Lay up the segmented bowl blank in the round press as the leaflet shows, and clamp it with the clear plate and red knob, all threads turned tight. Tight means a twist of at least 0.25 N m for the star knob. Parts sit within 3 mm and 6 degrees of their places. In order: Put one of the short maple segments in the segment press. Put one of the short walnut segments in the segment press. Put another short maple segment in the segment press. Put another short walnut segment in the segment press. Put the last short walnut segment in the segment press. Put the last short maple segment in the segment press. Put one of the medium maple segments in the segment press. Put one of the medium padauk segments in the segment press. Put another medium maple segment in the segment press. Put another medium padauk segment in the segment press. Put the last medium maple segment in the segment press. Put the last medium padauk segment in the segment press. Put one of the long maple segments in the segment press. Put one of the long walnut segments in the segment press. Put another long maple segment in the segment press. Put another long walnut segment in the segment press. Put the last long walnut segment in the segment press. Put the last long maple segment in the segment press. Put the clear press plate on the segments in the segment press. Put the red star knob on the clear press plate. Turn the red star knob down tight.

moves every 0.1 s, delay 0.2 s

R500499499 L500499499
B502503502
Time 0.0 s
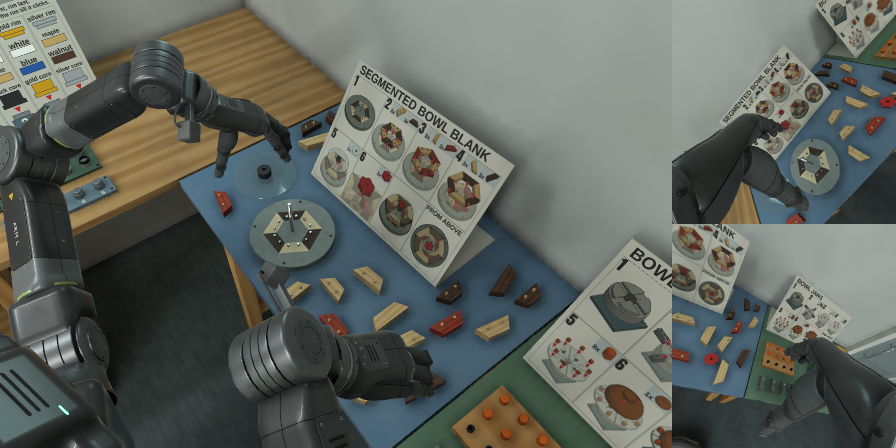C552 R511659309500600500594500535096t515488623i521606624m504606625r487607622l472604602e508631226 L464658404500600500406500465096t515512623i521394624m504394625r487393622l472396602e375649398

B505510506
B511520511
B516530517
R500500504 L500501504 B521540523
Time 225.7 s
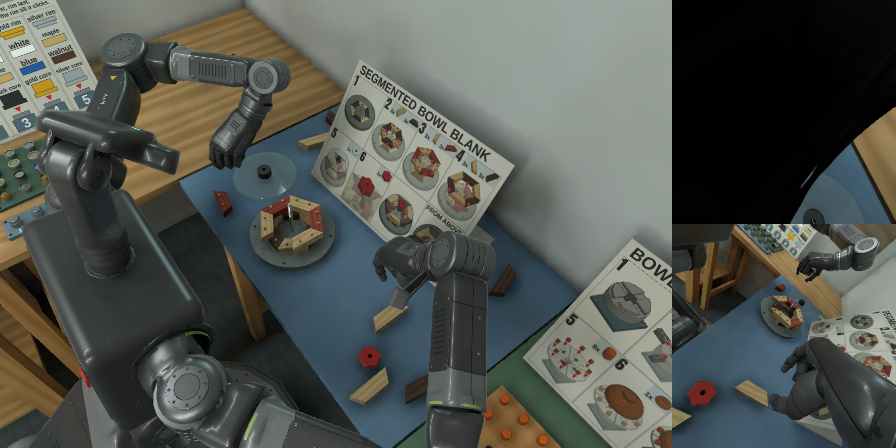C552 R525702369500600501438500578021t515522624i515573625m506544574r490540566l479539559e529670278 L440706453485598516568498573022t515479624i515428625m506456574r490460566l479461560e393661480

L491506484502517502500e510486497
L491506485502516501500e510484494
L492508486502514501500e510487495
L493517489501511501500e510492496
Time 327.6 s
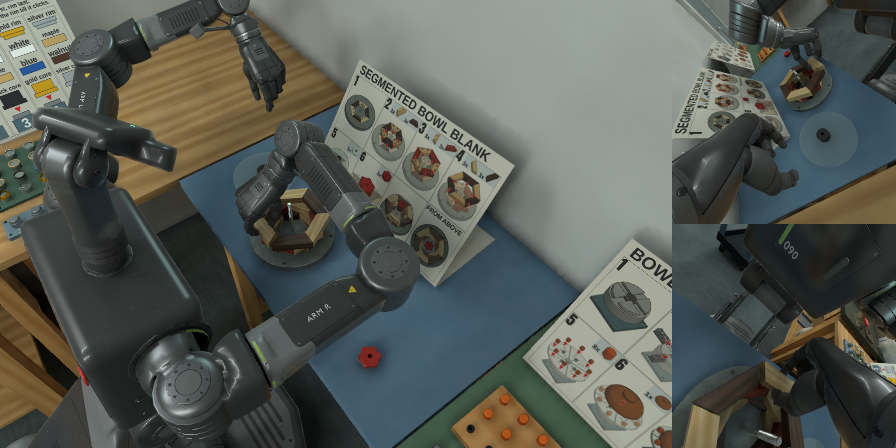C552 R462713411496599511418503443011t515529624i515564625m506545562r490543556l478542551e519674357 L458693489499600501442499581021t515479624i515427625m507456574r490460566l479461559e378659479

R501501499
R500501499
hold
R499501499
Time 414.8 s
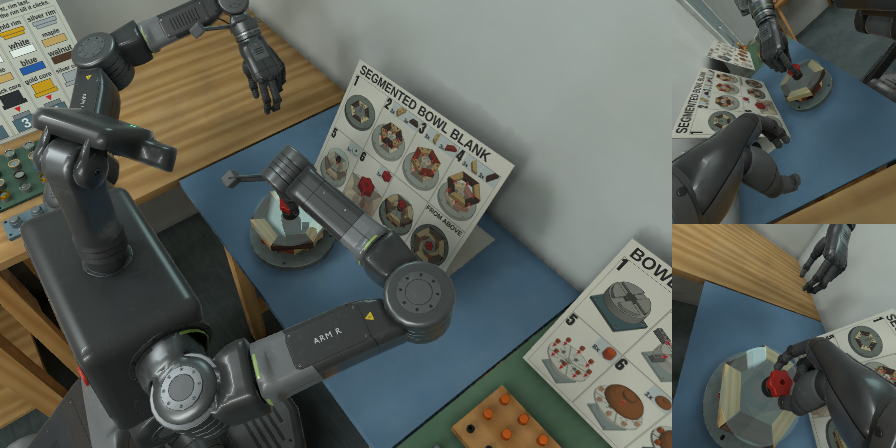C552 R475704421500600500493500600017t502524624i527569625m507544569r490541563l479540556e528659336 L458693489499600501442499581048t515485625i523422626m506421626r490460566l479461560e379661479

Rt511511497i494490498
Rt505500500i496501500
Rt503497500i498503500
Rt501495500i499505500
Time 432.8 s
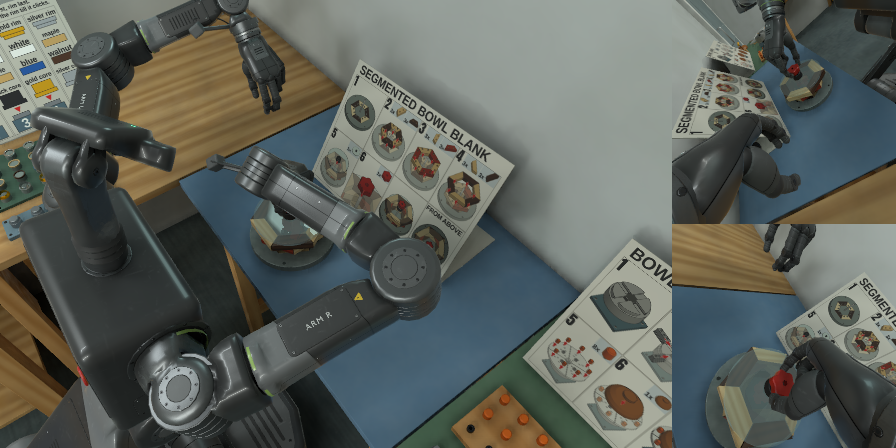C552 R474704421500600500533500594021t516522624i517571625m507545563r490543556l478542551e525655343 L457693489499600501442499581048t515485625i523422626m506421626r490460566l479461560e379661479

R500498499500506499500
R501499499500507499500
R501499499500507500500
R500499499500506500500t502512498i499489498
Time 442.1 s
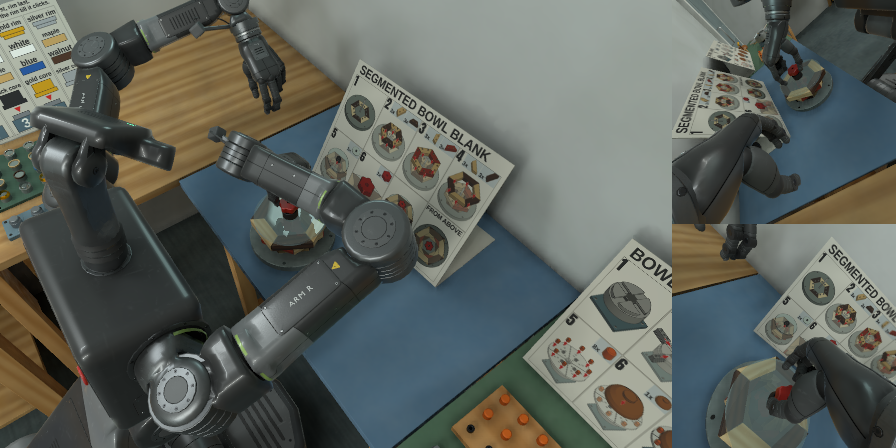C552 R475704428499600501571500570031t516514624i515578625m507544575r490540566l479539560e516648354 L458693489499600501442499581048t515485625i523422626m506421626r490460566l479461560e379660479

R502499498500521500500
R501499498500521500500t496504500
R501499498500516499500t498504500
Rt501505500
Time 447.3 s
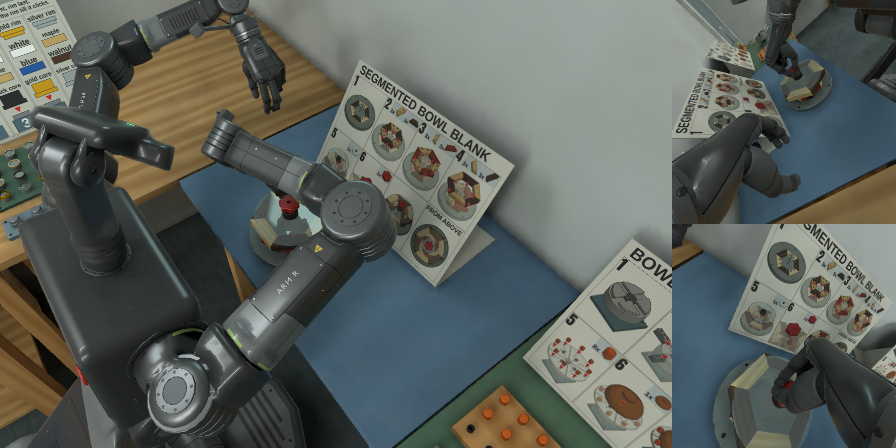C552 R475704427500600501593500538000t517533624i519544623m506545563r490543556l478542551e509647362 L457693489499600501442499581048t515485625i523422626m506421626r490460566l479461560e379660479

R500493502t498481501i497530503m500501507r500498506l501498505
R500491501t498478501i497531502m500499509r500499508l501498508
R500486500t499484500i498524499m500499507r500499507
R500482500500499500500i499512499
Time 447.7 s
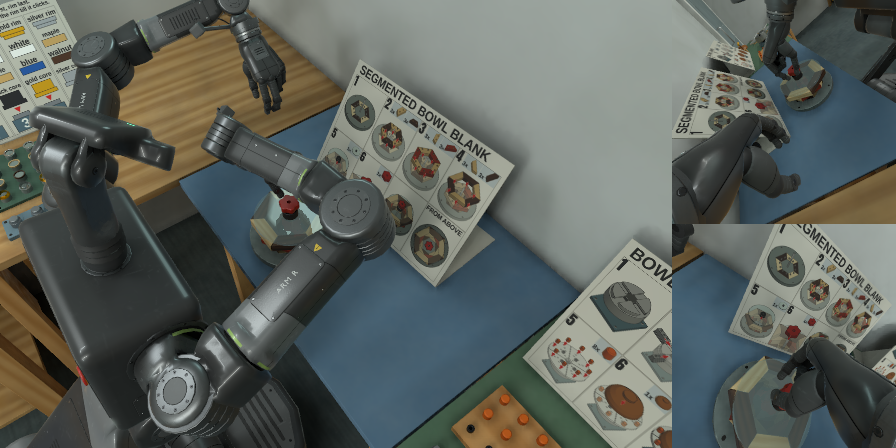C552 R475703428500600501593500538008t516528624i517558626m506545568r490541559l478540553e508647363 L458693489499600501442499581048t515485625i523422626m506421626r490460566l479461560e379660479

R499486499500495500500
R499493497500491500500
R499496495500488500500
R500497495500487500500
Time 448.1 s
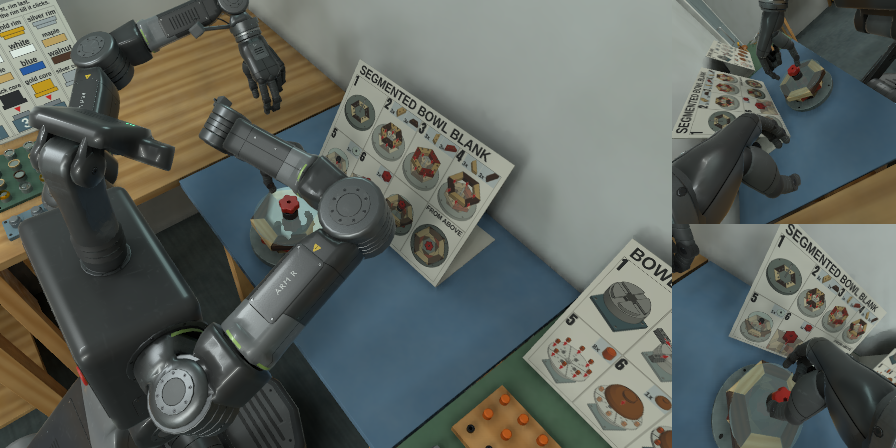C552 R475698429500600501592500540035t515512624i515582625m506544574r490540566l479539559e508644362 L457693489499600501442499581048t515485625i523422626m506421626r490460566l479461560e379660479

R500498495500485500500
R500499494500485500500
R499499494501485500500
R499498494500484500500e510501487
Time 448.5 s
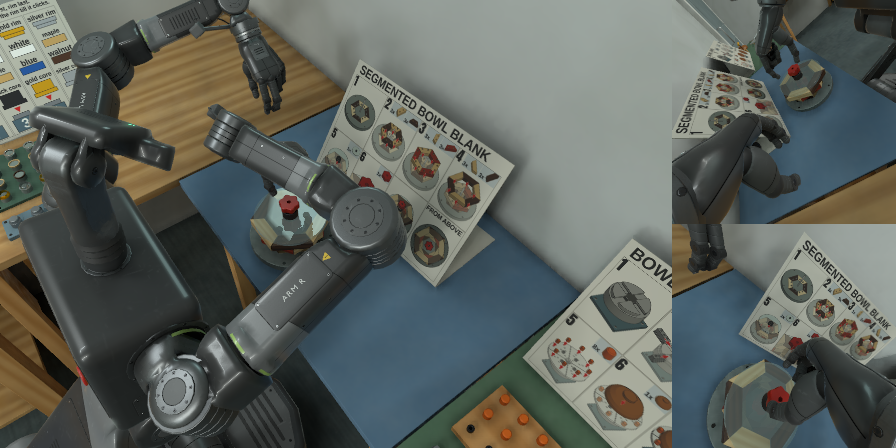C552 R475697427500600500580500559036t515512624i515582625m506544574r490540566l479539559e512645358 L458693489499600501442499581048t515485625i523422626m506421626r490460566l479461560e379660479

R500498494500484500500
R500498495500485500500
R499499495500485500500
R500498495500485500500
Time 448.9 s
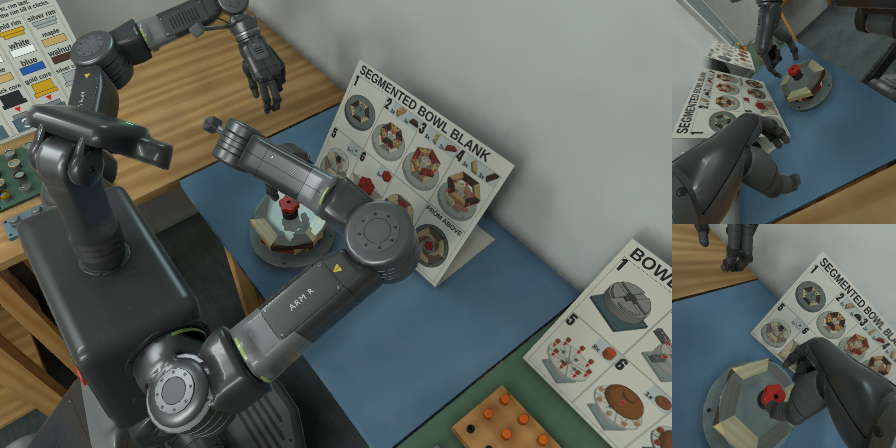C552 R475696425500600500565500576036t515512624i515582625m506544574r490540566l479539559e516645352 L457693489499600501442499581048t515485625i523422626m506421626r490460566l479461560e379660479

R500498494500484500500
R500498494500485500500
R500498494500486500500
R500498495500487500500
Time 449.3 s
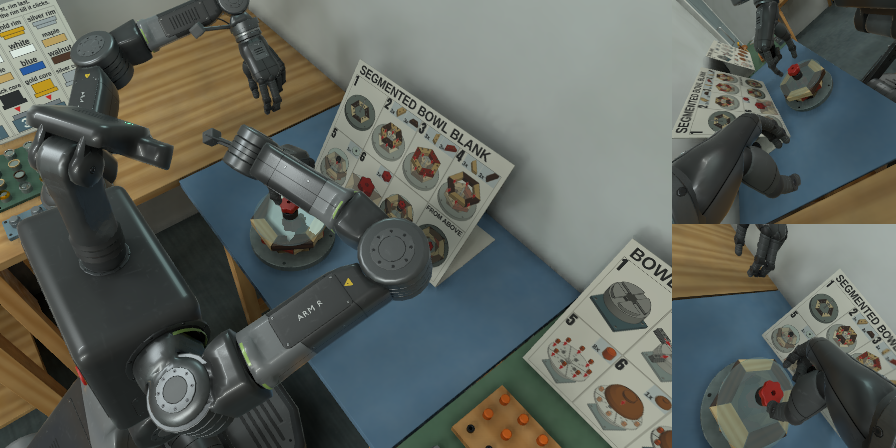C552 R475696424500600500546500589036t515512624i515582625m506544574r490540566l479539559e521648347 L458693489499600501442499581048t515485625i523422626m506421626r490460566l479461560e379660479

R500499496500488500500
R500499496500490500500
R499499496500492500500
R499499496501493501500
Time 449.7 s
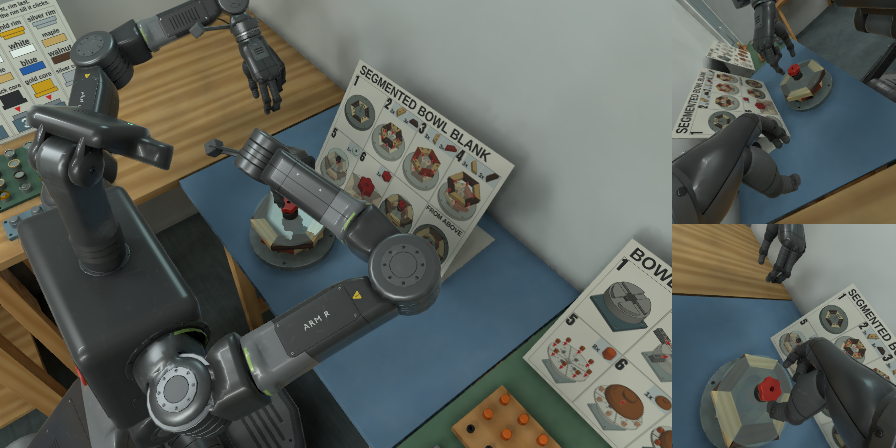C552 R475696422501600500529500596036t515512624i515582625m506544574r490540566l479539559e524651342 L458693489499600501442499581048t515485625i523422626m506421626r490460566l479461560e379660479

R500499497501494501500
R501499497500495500500
R501499498500496500500
R500499498
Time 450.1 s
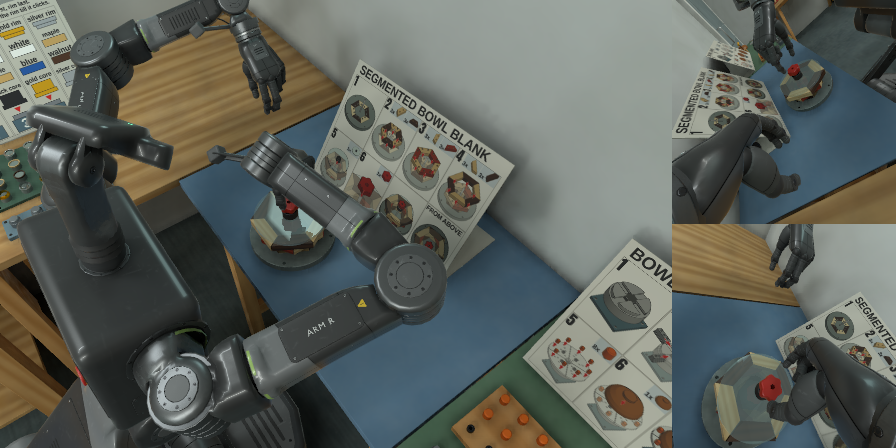C552 R475696421500600500520500598036t515512624i515582625m506544574r490540566l479539559e526653340 L458693489499600501442499581048t515485625i523422626m506421626r490460566l479461560e379660479

R500499498500499500500
hold
hold
hold
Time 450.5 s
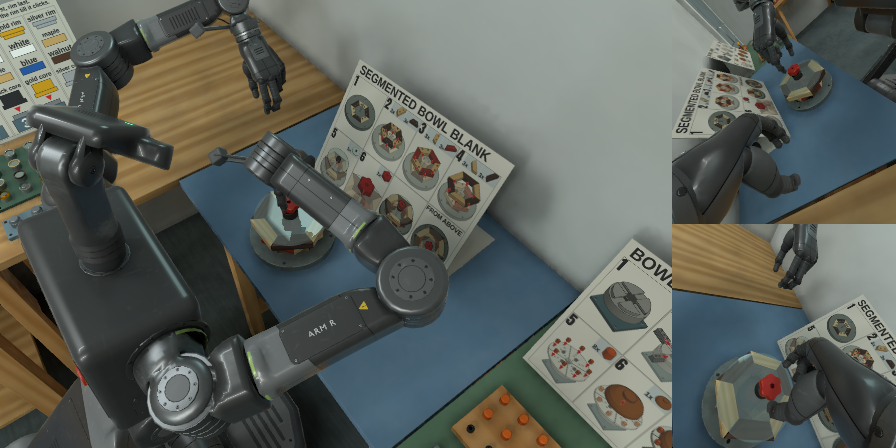C552 R475696421500600500516500599036t515512624i515582625m506544574r490540566l479539559e526654339 L458693489499600501442499581048t515485625i523422626m506421626r490460566l479461560e379660479

Rt500499500i501501500
Rt500494501i502507501m499501511
Rt500486501i505513501m498512533
Rt500481499i506519499m499541546
Rt501483498i506513499m501554537
Ri504510498m502548516
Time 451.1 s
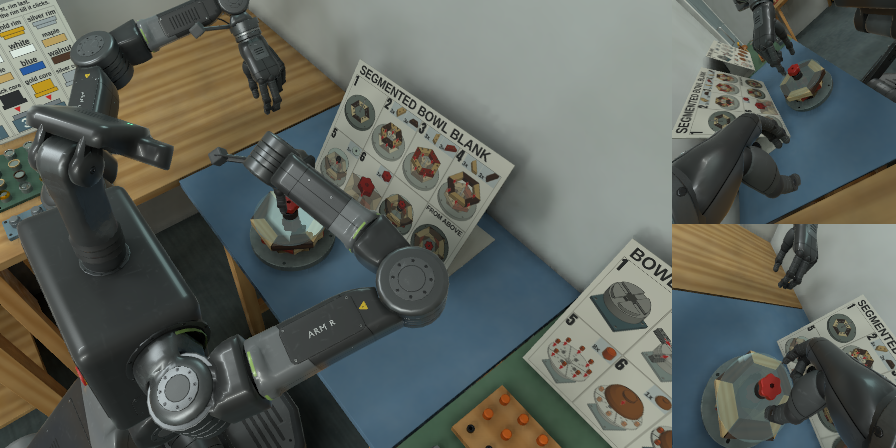C552 R476696421500600500517500599054t515501625i518593627m505549599r490540566l479539559e526654339 L458693489499600501442499581048t515485625i523422626m506421626r490460566l479461560e379660479

Rm502527502
Rt500499500
hold
hold
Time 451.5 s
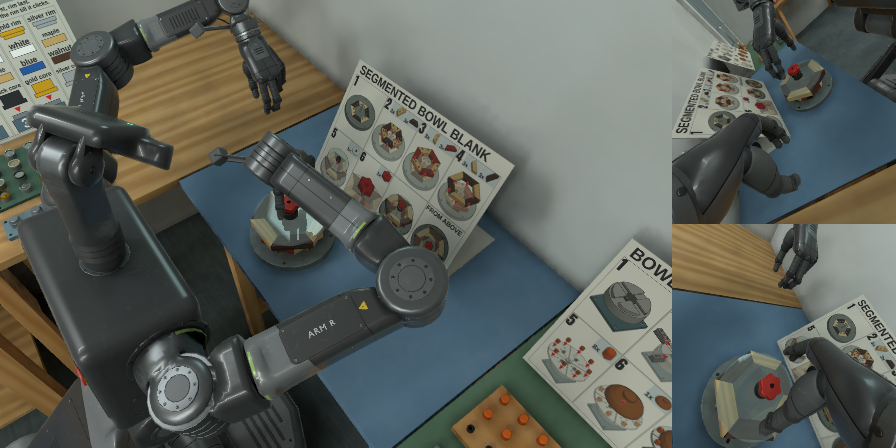C552 R476696421500600500517500599096t515488623i523606624m506605626r490540566l479539559e526654339 L458693489499600501442499581048t515485625i523422626m506421626r490460566l479461560e379660479

R499501498t500510501i500494501m500494500e499496500
R499503498t500512501i500489501m500488500
R500506498t500511500i500488500m500488500
R500508499t500511500m500488500
R499510498t500512500i501492499m500488500
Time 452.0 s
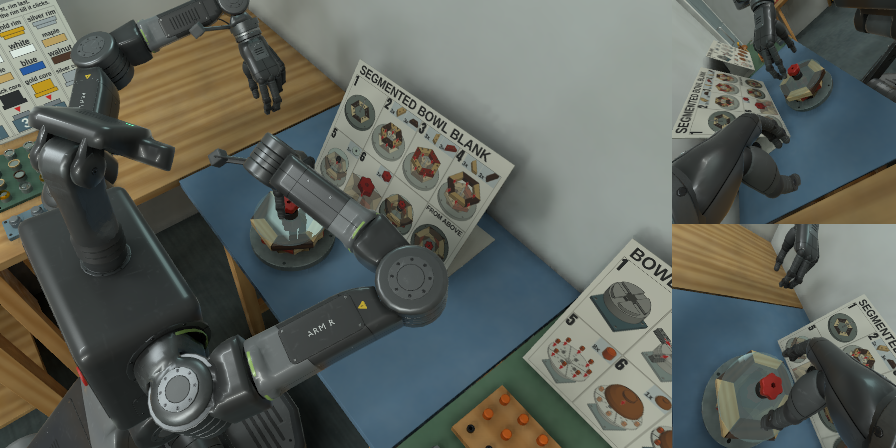C552 R475697421500600500516500599088t515496624i523599626m507600625r490540566l479539559e526653339 L458693489499600501442499581048t515485625i523422626m506421626r490460566l479461560e379660479

R499510498t500507500m500490500
R499509499t500505500i500494500m500495500
R500507500t500502500i500498500m500499500
R500505499t500507500i500496500m500498500r500501499l500500499
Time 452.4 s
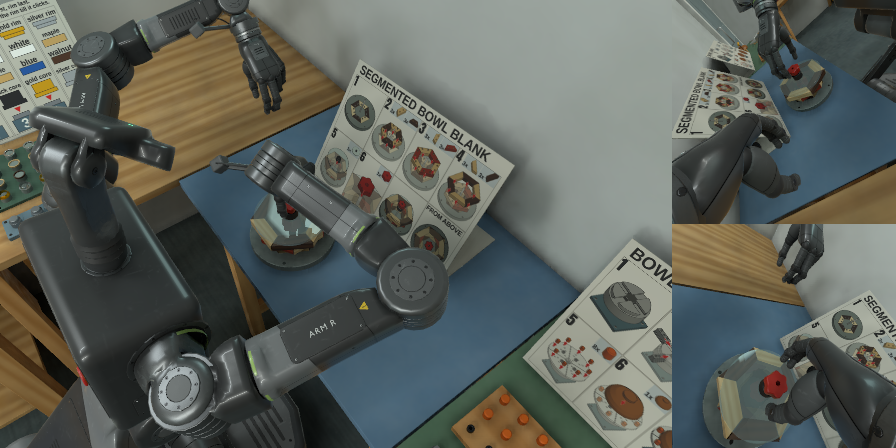C552 R475700421500600500517500599064t515508624i524589625m507586625r490540566l479539559e526655339 L458693489499600501442499581048t515485625i523422626m506421626r490460566l479461560e379660479

R500504499t500501500i500498500m500499500r500501500l500499500
Rt500505500i500496500m500496500r500500499l500500499
Rt500498500i500499500m499500500r500500501l500500501
Rm500501500
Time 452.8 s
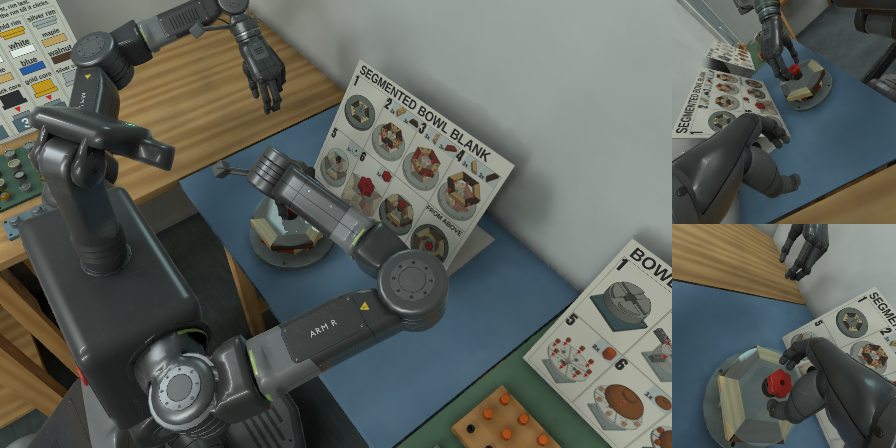C552 R475704421500600500516500599054t515514624i524583625m507582625r490540565l479539559e527657339 L458693489499600501442499581048t515485625i523422626m506421626r490460566l479461560e379660479

hold
Rt500503500i500497500m500497500
Rt500505500i500495500m500495500
Rt500505500i500495500m500495500
Rt500504500i500495500m500495500
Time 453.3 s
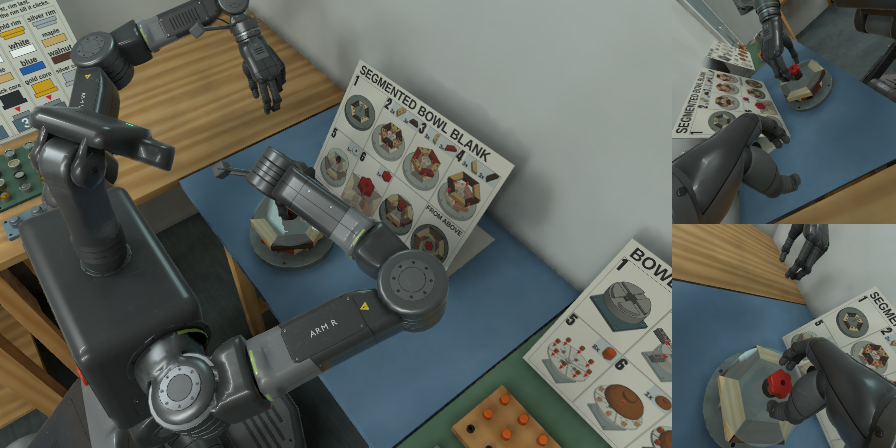C552 R475704421500600500517500599054t515513624i524581625m506582625r490540566l479539560e527657340 L458693489499600501442499581048t515485625i523422626m506421626r490460566l479461560e379660479

Rt500504500i500496500m500495500
Ri500496500m500495500
Rt500499500i500496500m500495500
Ri500496500m500495500
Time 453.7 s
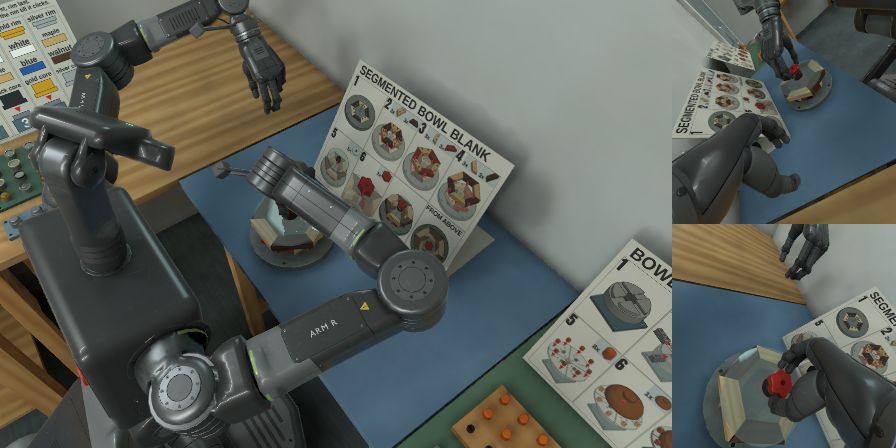C552 R475704421500600500517500599041t515518624i524575625m506575625r490540566l479539560e527657340 L458693489499600501442499581048t515485625i523422626m506421626r490460566l479461560e379660479

Ri500496500m500499500
Ri500496500m500501500
Rt500502500i500501500m500498499
Rt501515498i499495499m500492498r500500498l500500498
Rt502526494i498489497m500487496r500500497
Rt502526493i498487497m499486495r500500497l501500497
R500499499500502500500t501527493i499486497m499485495r500500497
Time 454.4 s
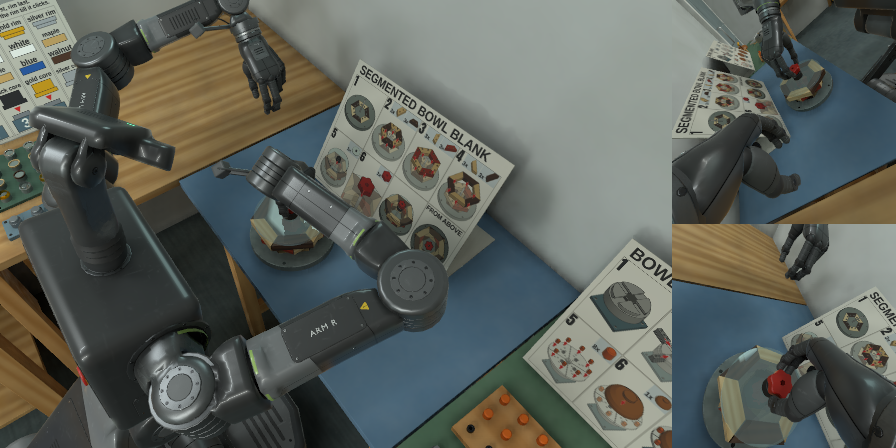C552 R475704421500600500517500599038t515518624i524571625m506571625r490540566l479539560e527657340 L458693489499600501442499581048t515485625i523422626m506421626r490460566l479461560e379660479

R500499499500503500500t501525493i499487497r500500497l501501497
R500499498500504500500r500500497
R500499498500504500500r500500497l500500498
R500499498500504500500t502527492i498487496m500485494r500500497l500500498
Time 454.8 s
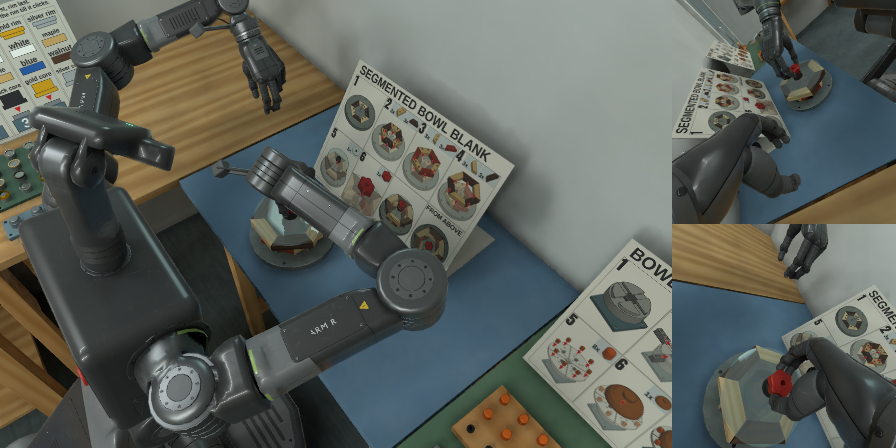C552 R475704421500600500519500598033t515520624i524569625m506570625r490540562l479539556e526657340 L457693489499600501442499581048t515485625i523422626m506421626r490460566l479461560e379660479

R501498498500505500500t504531491i498485496m500483494l500500498
R501498498500505500500t504534489i498484495m499481493r500501498l500501498
R500498498500504500500t505536488i497483495m499480492r500501498
R500498498500504499500l500501499
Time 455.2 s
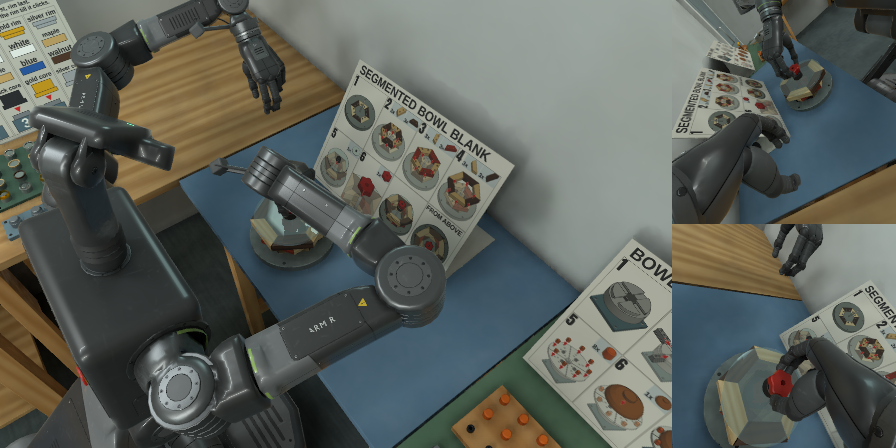C552 R475704421500600500525500597033t514521624i524568625m507570625r490540559l479540553e526656341 L457693489499600501441499581048t515485625i523422626m506421626r490460566l479461560e379660479

R501498498500505499500r499501499l500501499
R501498498500505500500
R501498498500505500500t508536487r500501499
hold
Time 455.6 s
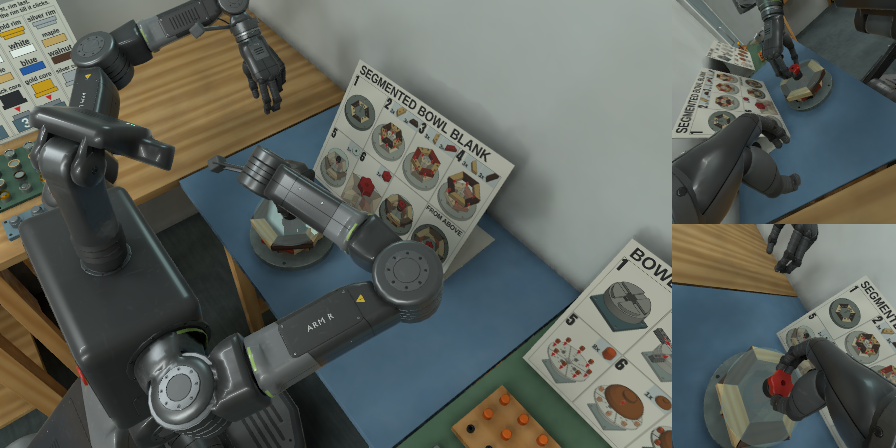C552 R475704421500600500530500595033t513521624i524568625m508570625r490541557l479541552e525655342 L458693489499600501442499581048t515485625i523422626m506421626r490460566l479461560e379660479

R501498498500503500500
hold
R501498498500502500500t510535487m497479491r499501500
R501499498500502500500
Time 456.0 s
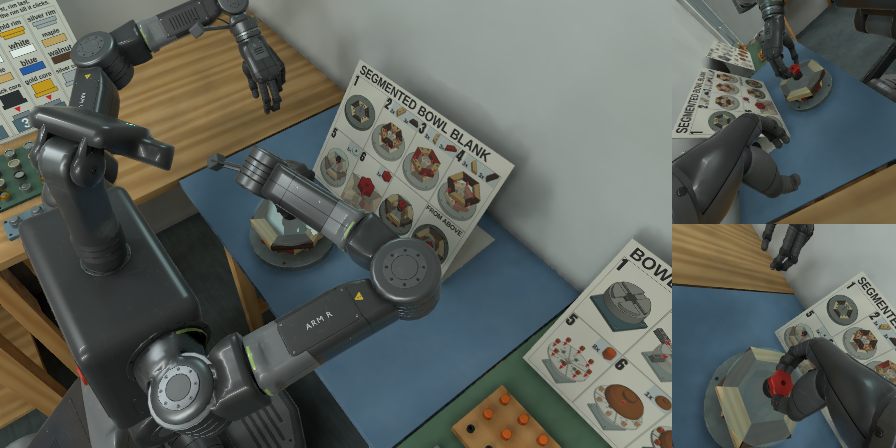C552 R475704421500600500534500594033t512521624i524568625m508570626r490542556l478542551e525655343 L457693489499600501442499581048t515485625i523422626m506421626r490460566l479461560e379660479

R501499498500503500500
Rt511535487
R500499498500499500500
hold
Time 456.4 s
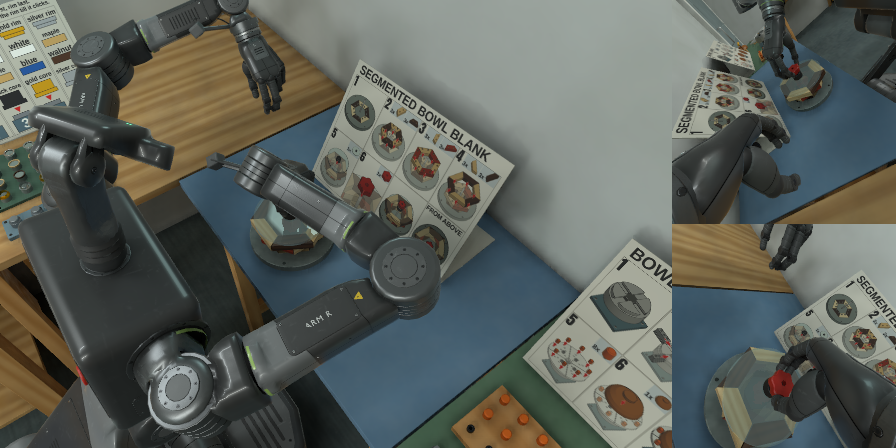C552 R475704421500600500535500594032t512521624i524568625m506570626r490543556l478542551e524655343 L457693489499600501442499581048t515485625i523422626m506421626r490460566l479461560e379660479

Rt512536487
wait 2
Rt507521495i498490497m500488496
Rt501502500i500499500m500499500
Rt500499500i500501500m500501500
Rt500499500i500501500m500501500
Rt500499500i500502500m500501500
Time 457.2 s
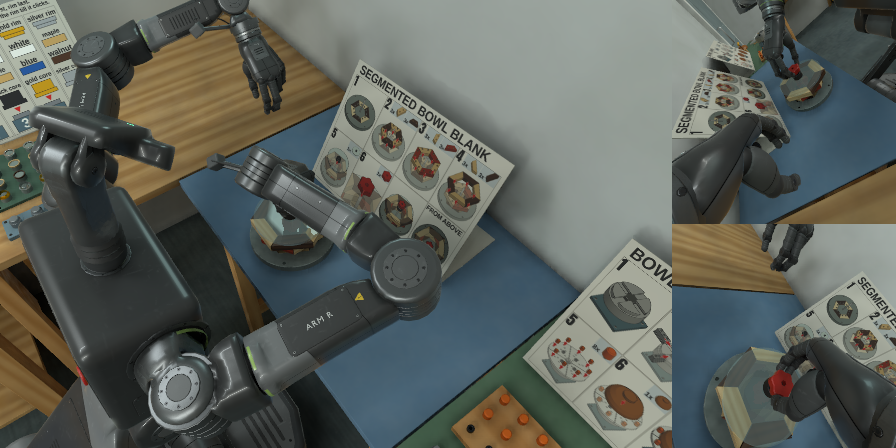C552 R475704421500600500534500594034t512521624i524569625m506571626r489543556l478542551e525655343 L458693489499600501442499581048t515485625i523422626m506421626r490460566l479461560e379660479

Rt500498500i500502500m500502500
Rt501493500i499508500m500507500r500498502l500499502
Rt502490500i499513500m500512499r500499504l500499503
Rm500509499r501497505l501497504
Rt502496500r500499506l501499505
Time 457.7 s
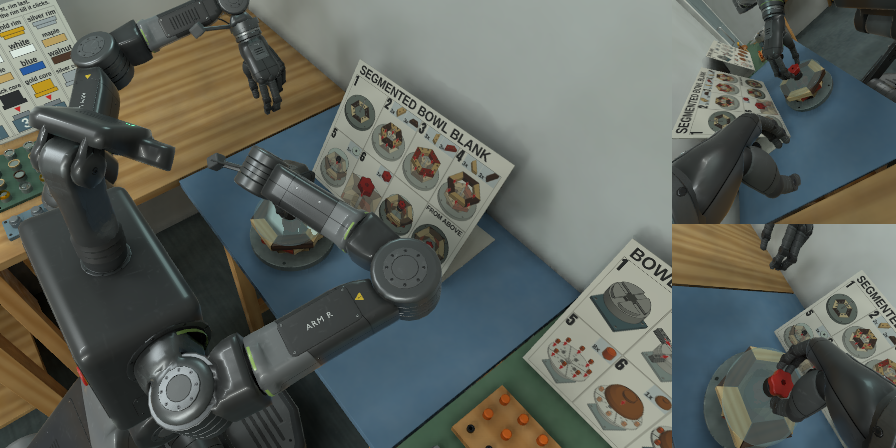C552 R475704421500600500534500594040t512518624i524572625m506574626r490543556l478542551e525655343 L458693489499600501442499581048t515485625i523422626m506421626r490460566l479461560e379660479

Rm501501500
Rr500501503l500500503
Rr500500502
Rr500500502l500500502
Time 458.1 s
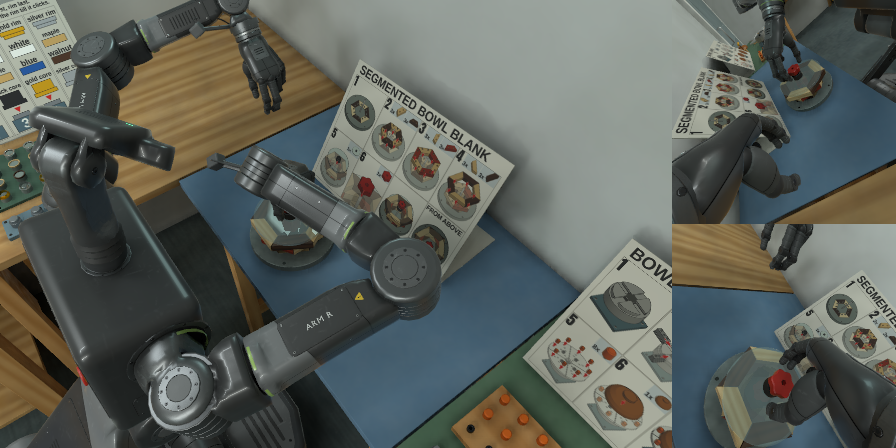C552 R475704421500600500535500594060t515509624i523584625m506584625r490540564l479539557e525655343 L458693489499600501442499581048t515485625i523422626m506421626r490460566l479461560e379660479

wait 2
R500494499
R500488499
R500480499
R500474497
